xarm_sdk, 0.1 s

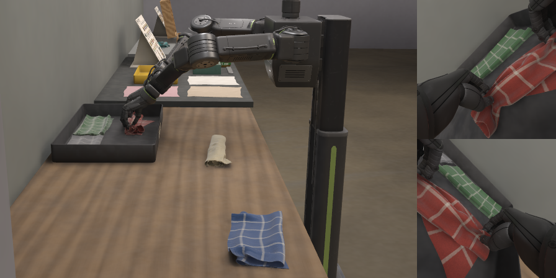R 631 -108 28, 10 0 -99, 99 2 10, 0, tips 13 36 102, 18 49 105, 3 48 105, -11 45 103, -23 45 91. L 629 56 29, 10 0 -100, -99 2 -10, 1, tips 14 -35 103, 17 -50 106, 3 -48 105, -11 -44 103, -23 -44 92. Base. Camera 413 2135 570, -3 -96 -27, -100 3 1
right.set_servo_cartesian([630.7, -108.5, 28.2, 174.1, 0.1, 91.2])
right.set_gripper_position(2)
right.move_thumb(12.7, 35.9, 102.5)
right.move_index(17.7, 49.3, 104.9)
right.move_middle(3.0, 48.0, 104.6)
right.move_ring(-11.0, 44.9, 102.9)
right.move_little(-22.6, 45.3, 91.5)
left.set_servo_cartesian([628.6, 56.4, 28.6, -174.3, 0.1, -90.9])
left.set_gripper_position(13)
left.move_thumb(14.1, -35.0, 103.1)
left.move_index(17.2, -49.9, 105.7)
left.move_middle(3.3, -47.7, 105.2)
left.move_ring(-11.0, -43.7, 103.2)
left.move_little(-23.3, -44.1, 92.1)
base.move(0.0, 0.0, 0.0)

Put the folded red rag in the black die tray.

right.set_servo_cartesian([639.4, -109.0, 27.2, 176.7, 0.4, 91.2])
right.set_gripper_position(0)
right.move_thumb(14.9, 49.9, 96.2)
right.move_index(17.0, 38.5, 100.8)
right.move_middle(3.3, 43.6, 102.6)
right.move_ring(-10.8, 43.9, 102.6)
right.move_little(-22.6, 45.2, 91.5)
left.set_servo_cartesian([637.3, 56.8, 27.7, -176.9, -0.3, -90.9])
left.set_gripper_position(0)
left.move_thumb(14.8, -51.2, 96.0)
left.move_index(17.2, -36.9, 100.7)
left.move_middle(3.7, -42.7, 102.9)
left.move_ring(-10.7, -42.1, 102.6)
left.move_little(-23.2, -44.5, 92.1)
base.move(0.1, 0.0, 0.0)
